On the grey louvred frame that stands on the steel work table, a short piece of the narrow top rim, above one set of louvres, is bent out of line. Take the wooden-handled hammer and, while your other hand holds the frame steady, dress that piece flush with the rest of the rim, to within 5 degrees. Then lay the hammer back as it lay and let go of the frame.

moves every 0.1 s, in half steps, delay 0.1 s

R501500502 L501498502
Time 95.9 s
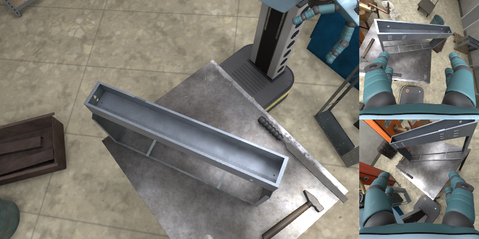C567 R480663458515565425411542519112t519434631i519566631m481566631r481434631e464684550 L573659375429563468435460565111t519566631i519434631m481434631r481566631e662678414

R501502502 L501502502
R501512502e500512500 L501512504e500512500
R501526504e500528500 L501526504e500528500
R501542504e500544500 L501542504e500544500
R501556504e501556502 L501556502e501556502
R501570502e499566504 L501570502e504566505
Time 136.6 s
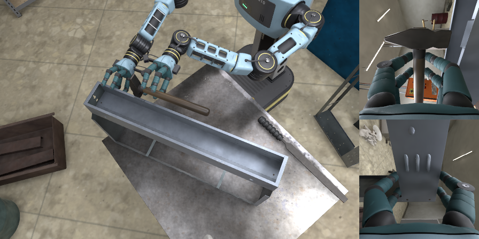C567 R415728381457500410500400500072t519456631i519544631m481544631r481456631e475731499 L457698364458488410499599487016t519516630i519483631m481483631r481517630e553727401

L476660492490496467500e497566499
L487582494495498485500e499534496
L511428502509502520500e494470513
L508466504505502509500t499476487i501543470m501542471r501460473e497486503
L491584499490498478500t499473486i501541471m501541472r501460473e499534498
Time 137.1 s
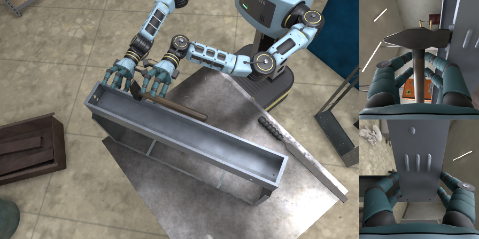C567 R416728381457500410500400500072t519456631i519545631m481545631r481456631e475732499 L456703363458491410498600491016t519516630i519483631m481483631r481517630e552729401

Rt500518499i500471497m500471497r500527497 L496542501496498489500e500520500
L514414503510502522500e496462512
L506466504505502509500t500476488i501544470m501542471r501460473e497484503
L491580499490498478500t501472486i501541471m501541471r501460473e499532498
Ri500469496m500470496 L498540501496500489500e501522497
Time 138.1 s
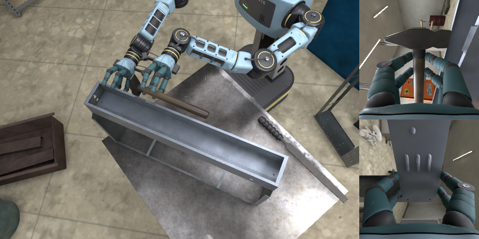C567 R416728382457500410500400500072t519457631i519545631m481545631r481457632e475732499 L456701363458491410497600492016t518516631i519483631m481483631r481517630e552728401

L506466504505502509500t499476487i501544470m501542471r501460473e496488506
L491580499488498479500e501534497
L498540501494500489500e502518495
L516412503510502522500e498464511
L506466504505502509500e499482503
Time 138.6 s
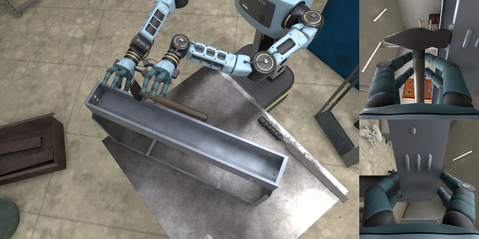C567 R416728382457500410500400500072t519457631i519545631m481545631r481457632e476732499 L456706363458490410502599489016t518514630i519481631m481482631r481517630e552731401

L491582499490498478500e499534498
L498542501496500489500e501518496
Rt500519498i500468495m500468495r500529495 L514414503510502522500e496462512
L506466504505502509500
L491580499490498478500
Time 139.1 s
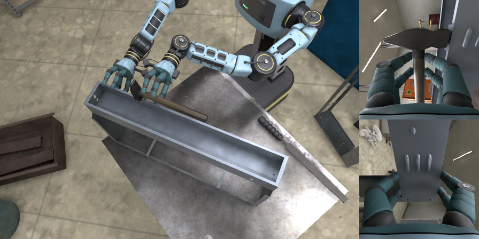C567 R416728381457500410500400500072t519457631i519545631m481545631r481457632e475732499 L456703363458491410499600491016t517516631i519484630m481483631r481517630e552729401

Rt500518499i500469496m500469496r500527496 L498540501496498489500e500522500
L517398505511502524500e495460517
Rt500516499i500471497m500471497r500526497 L517384511512504521500e495450515
L506452511499500498500e499478509
L498530505491498480500e499508498
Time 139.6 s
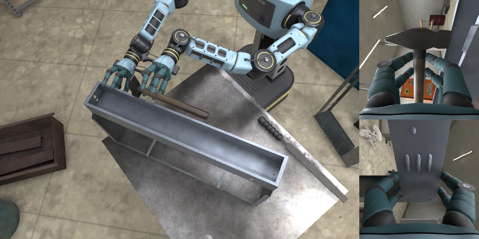C567 R416728381457500410500400500072t519457631i519546631m481546631r481457632e475732499 L457694363458491410493600494016t517516630i519484630m481483631r481517630e552726402

L493544498
Ri500470496m500470496
hold
hold
hold
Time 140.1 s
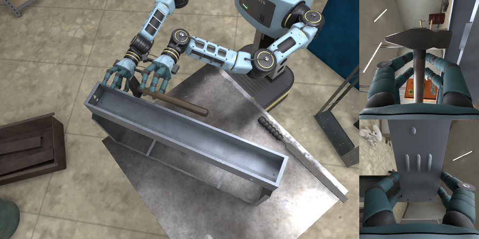C567 R416728381457500410500400500072t519457631i519546631m481546631r481457632e475732499 L456699363458491410502599490016t517517631i519484630m481483631r481517630e552727402

R504502505 L511440500512502521500
R504504505 L516414498520504533500
L501528496506502506500e499518498
L483658493489498470500e504568488
L490584495495498485500e502536493
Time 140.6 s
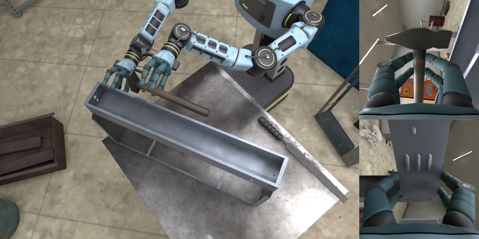C567 R416728381457500410500400500072t519457631i519546631m481546631r481457632e476732499 L458692363457493410492600496016t517516630i519484630m481483631r481517630e552724403

L509430501509502520500e496468512
Ri500471497m500471497r500525497 L504470505505502507500e497484503
L491582503490498478500t501472486i500540472e501536497
L498542501496500489500e501520496
L513414502510502522500e495464515
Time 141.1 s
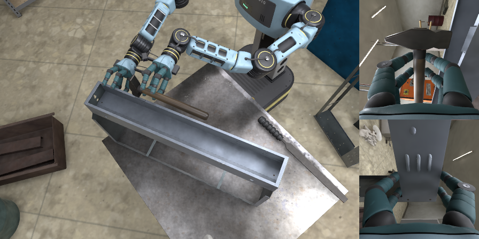C567 R416728382457500410500400500072t519457631i519546631m481546631r481457632e476732499 L456701363457493410498600493016t517517631i519484630m481483631r481517630e552728401

L505468502506502506500t500476488i500544470e497484503
L491582503490498478500t501473486i500541471e499536498
Rt500515499i500471497m500472497r500523497 L497540503497500491500e501520497
Rm500471497 L513414502510502522500e494462513
L503468503505502507500t500474485i500543471m500541472e498486505
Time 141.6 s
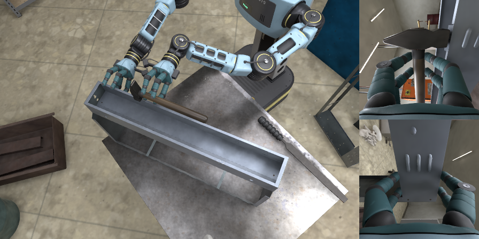C567 R416728381457500410500400500072t519457631i519546631m481546631r481457632e476732499 L456706362458493410502600491016t519513630i519481631m481483631r481517630e552730401

Ri500472497m500472497 L490580502490498478500t500471484i500539475m500540473e501532497
L498542501496500489500e501520496
L513412502510502522500e496460512
L506468504505502509500i500544471m500542472e497486503
L492580503490498478500i500541473r500461474e501536497
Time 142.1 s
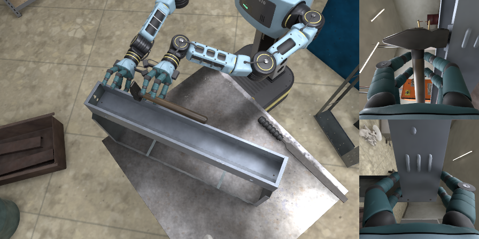C567 R416728381457500410500400500073t519458631i519546631m481546631r481457631e476732499 L456704362457494410499600493016t519515630i519482631m481482631r481517630e552729401

Rt500513500i500473498m500473498r500521498 L498542501497500491500e501518496
L513412502510502522500e495466515
L505466502505502509500t499476486i500545470m500542471e497484503
Rt500514499i500470497m500471497r500522498 L491582503488498479500t499473485i500541472e499532498
Rt500515499i500469496m500469496r500524497 L498542501494498489500
